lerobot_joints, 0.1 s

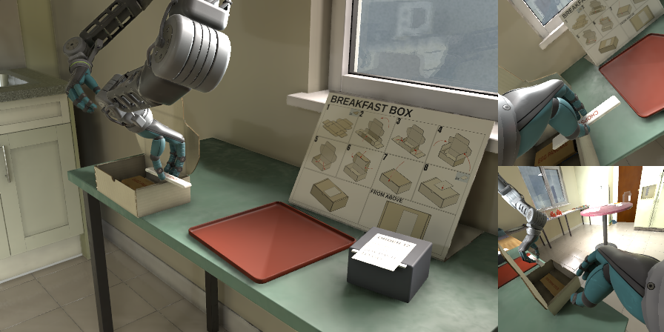R joints -61 48 17 105 118 -60 -61, 138 -339 1004, -38 58 -72, 83 56 1, 37, tips 15 21 125, 24 72 125, 6 72 125, -10 40 66. L joints 26 29 -96 104 64 -73 -95, 84 47 911, -1 -1 -100, 99 14 -1, 17, tips 14 -26 125, 21 -59 126, 4 -58 125, -13 -54 121. Torso joints 623. Base. Camera 507 1123 1330, -48 -81 -33, -86 51 0
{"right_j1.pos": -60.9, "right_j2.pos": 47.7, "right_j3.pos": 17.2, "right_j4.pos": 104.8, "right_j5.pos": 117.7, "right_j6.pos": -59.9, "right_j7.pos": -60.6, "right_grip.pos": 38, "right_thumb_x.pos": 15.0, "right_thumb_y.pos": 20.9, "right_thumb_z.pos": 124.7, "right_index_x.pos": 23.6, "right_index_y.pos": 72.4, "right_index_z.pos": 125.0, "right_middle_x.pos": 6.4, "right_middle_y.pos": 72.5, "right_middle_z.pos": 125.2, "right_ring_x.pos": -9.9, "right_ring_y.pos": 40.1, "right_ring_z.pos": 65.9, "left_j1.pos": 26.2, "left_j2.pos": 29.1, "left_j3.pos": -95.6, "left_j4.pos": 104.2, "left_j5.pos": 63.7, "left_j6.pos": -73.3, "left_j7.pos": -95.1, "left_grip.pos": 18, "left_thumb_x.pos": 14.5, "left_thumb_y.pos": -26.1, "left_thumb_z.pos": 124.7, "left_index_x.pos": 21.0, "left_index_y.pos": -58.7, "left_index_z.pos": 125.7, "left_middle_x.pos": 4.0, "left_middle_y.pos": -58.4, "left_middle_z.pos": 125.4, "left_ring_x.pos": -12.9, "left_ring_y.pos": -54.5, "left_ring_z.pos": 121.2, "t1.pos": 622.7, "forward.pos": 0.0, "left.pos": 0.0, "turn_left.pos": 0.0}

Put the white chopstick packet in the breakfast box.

{"right_j1.pos": -60.9, "right_j2.pos": 47.7, "right_j3.pos": 17.2, "right_j4.pos": 104.8, "right_j5.pos": 117.7, "right_j6.pos": -59.9, "right_j7.pos": -60.6, "right_grip.pos": 38, "right_thumb_x.pos": 15.2, "right_thumb_y.pos": 21.0, "right_thumb_z.pos": 124.7, "right_index_x.pos": 23.6, "right_index_y.pos": 72.7, "right_index_z.pos": 125.3, "right_middle_x.pos": 6.4, "right_middle_y.pos": 72.5, "right_middle_z.pos": 125.3, "right_ring_x.pos": -9.9, "right_ring_y.pos": 40.2, "right_ring_z.pos": 65.8, "left_j1.pos": 26.3, "left_j2.pos": 21.0, "left_j3.pos": -94.9, "left_j4.pos": 98.4, "left_j5.pos": 64.0, "left_j6.pos": -74.7, "left_j7.pos": -93.3, "left_grip.pos": 2, "left_thumb_x.pos": 14.2, "left_thumb_y.pos": -36.2, "left_thumb_z.pos": 122.6, "left_index_x.pos": 20.9, "left_index_y.pos": -53.8, "left_index_z.pos": 124.2, "left_middle_x.pos": 4.2, "left_middle_y.pos": -56.0, "left_middle_z.pos": 124.6, "left_ring_x.pos": -12.6, "left_ring_y.pos": -54.4, "left_ring_z.pos": 121.5, "t1.pos": 622.7, "forward.pos": 0.0, "left.pos": 0.0, "turn_left.pos": 0.0}
